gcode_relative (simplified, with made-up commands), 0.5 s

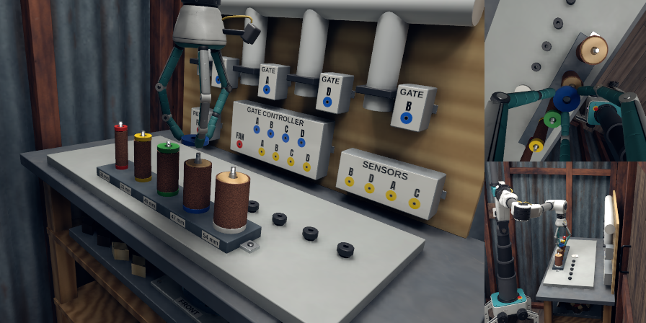R 364 -402 1021, 0 0 -100, -89 46 0, 42, tips 0 -25 199, 26 15 199, -24 14 199. Base. Camera -221 -640 1196, 91 24 -32, 28 -96 7

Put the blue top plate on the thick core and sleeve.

G91 G1 X-4.9 Y-5.3 Z-1.9 A0.0 B0.0 C0.0 S27.4
M100 (middle) 0.9 1.1 -0.3
